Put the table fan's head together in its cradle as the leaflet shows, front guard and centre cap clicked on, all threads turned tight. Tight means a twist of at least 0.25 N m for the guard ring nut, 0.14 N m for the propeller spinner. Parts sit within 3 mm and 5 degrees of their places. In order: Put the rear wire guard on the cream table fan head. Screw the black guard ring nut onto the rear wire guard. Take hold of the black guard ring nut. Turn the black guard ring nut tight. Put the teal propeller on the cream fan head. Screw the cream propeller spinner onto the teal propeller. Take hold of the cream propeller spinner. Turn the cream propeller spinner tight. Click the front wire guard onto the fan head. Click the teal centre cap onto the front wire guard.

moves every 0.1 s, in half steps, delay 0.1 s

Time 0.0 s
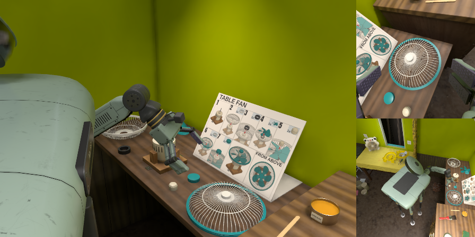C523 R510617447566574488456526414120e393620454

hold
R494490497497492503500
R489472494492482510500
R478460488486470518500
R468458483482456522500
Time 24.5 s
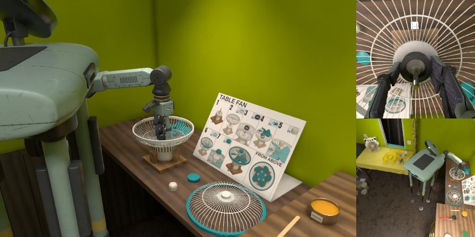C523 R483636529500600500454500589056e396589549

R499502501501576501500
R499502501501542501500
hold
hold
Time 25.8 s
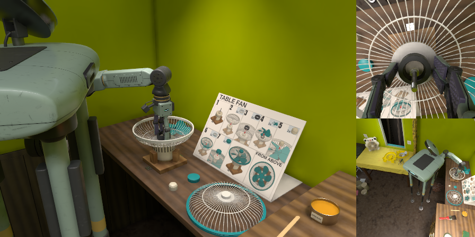C523 R483636529499600500447499585068e396588549

R500500500500390500500
R500500500500388500500
R500500500501388499500
R500500500501386499500e494458487
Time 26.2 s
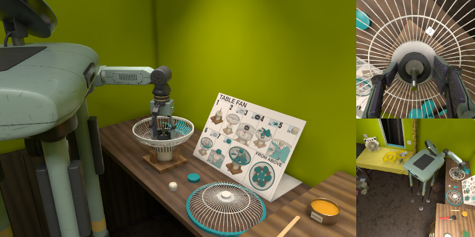C523 R483636529499600500402499519068e395582547

R500500500500388500500e498466489
R500498500500392500500e499496499
R500500500500390500500
R500500500500388500500e500508503
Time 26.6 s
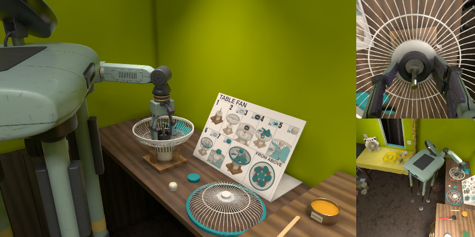C523 R483636529499600500419500441068e394576545

R500500500501390499500
R500502500501390499500e500506503
R500500500500390500500e500506503
R500500500500390500500
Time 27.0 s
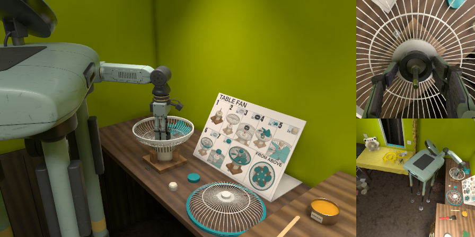C523 R483636529500600500488500401068e394576545

R500500500500388500500e500502500
R500498500500388500500e501504501
R500500500500390500500e501506501
R500500500501388501500e499502501
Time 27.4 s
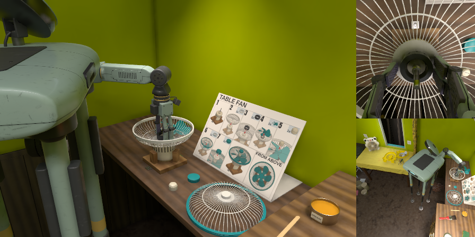C523 R483636529500600500565500424068e394576545

R500500500500388500500e499496499
R501500501501388499500e501504501
R500500500501388499500
R500500500500388500500e500500500
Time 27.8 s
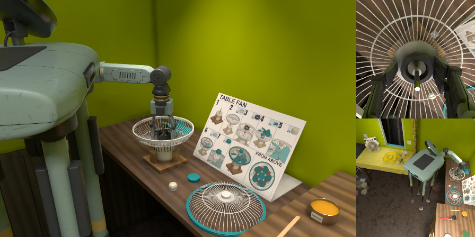C523 R483636529500600500600500497068e394576545

R500500500500390500500e501504501
R500502500500392500500
R500500500500408500500
R500498500500428500500e500480492
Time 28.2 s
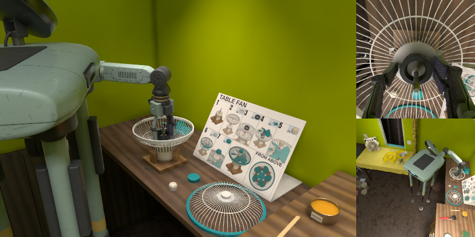C523 R483636529500600500572500569068e394575545

R500500500500458500500
hold
hold
hold
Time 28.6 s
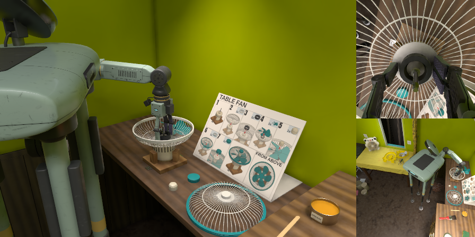C523 R483636529500600500552500585068e394572544

R501498499500500500460
R501498499499500499460
R501498499499502499460
R500500500500506500460
R499500499500522500490
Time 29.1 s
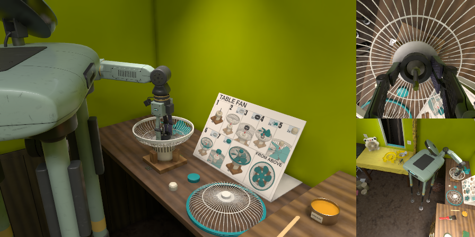C523 R483636529500600500553500585057e394572544

R499500499500546500490
R499500499500578500490
R499500499500604500500
R499500499500616500500e505542514
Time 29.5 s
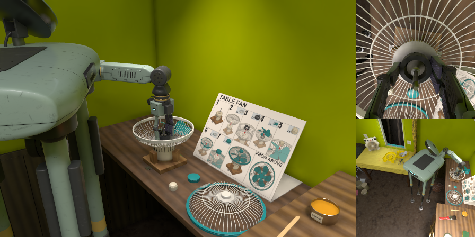C523 R483636529500600500578500563056e394575545

R499500499500622500500
R499500499500622500500
R497500497500622500500
R497500497500622500500
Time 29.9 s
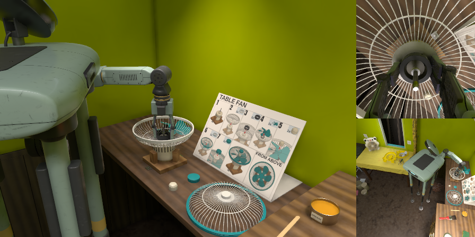C523 R483636529500600500598500482056e395583547

R496500498500622500500e507536507
R496500498500622500500
R496500498500620500500e497500500
R496500498500620500500
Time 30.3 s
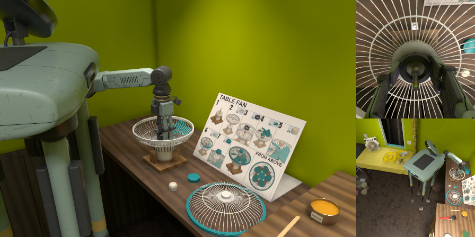C523 R484636529500600500547500412056e397590549

R496500498500622500500
R494500500500620500500e496492498
R496500501500622500500
R496500501501620501500
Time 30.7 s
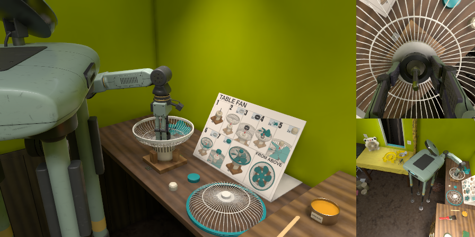C523 R484636529501600500462500408056e396589549

R496500501501622501500e497498500
R496500501500622500500e496492498
R496500501500620500500
R497500503500620500500e496490498
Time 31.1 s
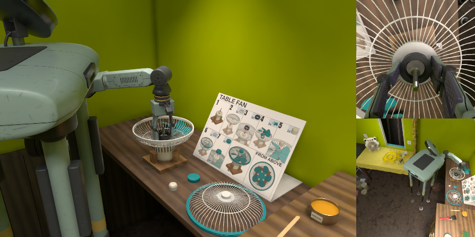C523 R483636529500600499404500472056e396590549

R497500503500620500500
R499500501501620499500
R499500501501620499500e496494498
R499500501500620500500e496490498
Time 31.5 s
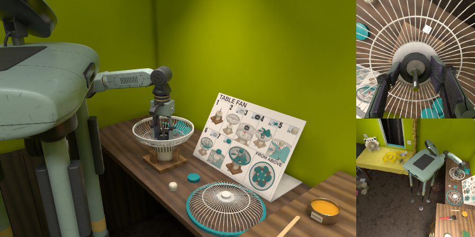C523 R483636529500600500417500556056e397591549

R499500501500616500500
R499500501499598499500
R499500501499576499500
R500500500500544500500
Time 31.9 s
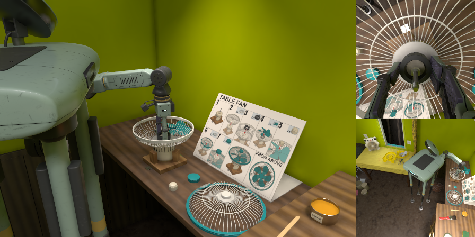C523 R483636529500600500484500599056e397591549

hold
hold
hold
R500500500499500499512
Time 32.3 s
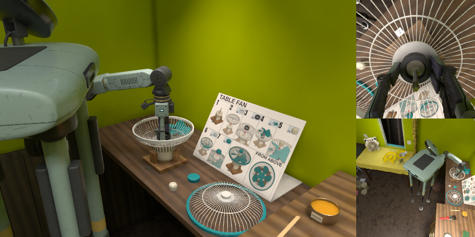C523 R483636529500600500504500600056e397593549

R500500500499496499500
R500500500500476500500
R500500500500452500500
R500500500500420500500
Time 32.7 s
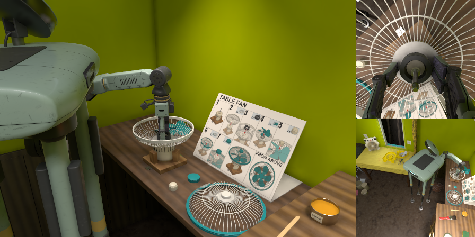C523 R483636529500600500497500600068e397592549

R500500500500396500500
R500500500500382500500
R500500500500380500500
R499500501499382501500
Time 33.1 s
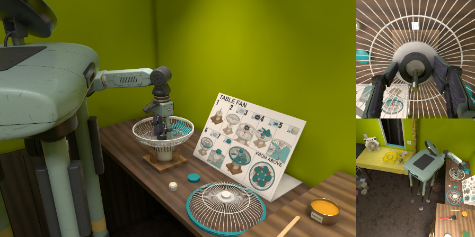C523 R483636529500600500432500574068e396587548

R500498500497380500500
R500500500500380500500
R500500500500380500500
R500500500500382500500
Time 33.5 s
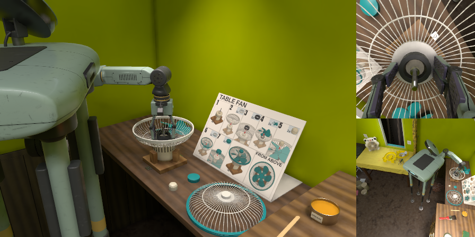C523 R483636529500600500400500494068e395580547

R500500500500380500500e496486496
R500498500500382500500
R500500500500382500500e500508503
R500500500500382500500
